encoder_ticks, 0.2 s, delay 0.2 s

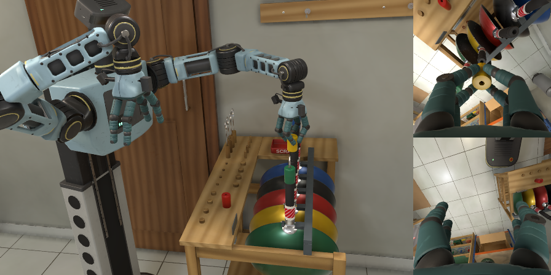R joints 153 60 -117 107 127 -109 -44, 369 -273 493, 0 0 -100, 0 100 0, 112, tips 19 -66 131, 19 66 131, -19 66 131, -19 -66 131. L joints 99 29 -98 63 -81 91 92, 592 201 288, 0 0 -100, 52 86 0, 4, tips 20 9 129, 19 -11 130, -19 -12 130, -19 11 130. Torso joints 734. Base. Camera 946 -973 847, -45 80 -40, 88 46 -8
3786,2727,720,3265,3493,807,1550,112,19,-66,131,19,66,131,-19,66,131,-19,-66,131,3179,2382,936,2768,1122,3081,3098,4,20,9,129,19,-11,130,-19,-12,130,-19,11,130,734,0,0,2048

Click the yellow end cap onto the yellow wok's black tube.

3786,2728,720,3265,3493,807,1550,112,19,-66,131,19,66,131,-19,66,131,-19,-66,131,3129,2397,920,2795,1098,3022,3107,0,19,2,126,19,2,124,-19,2,123,-19,-4,123,734,0,0,2048
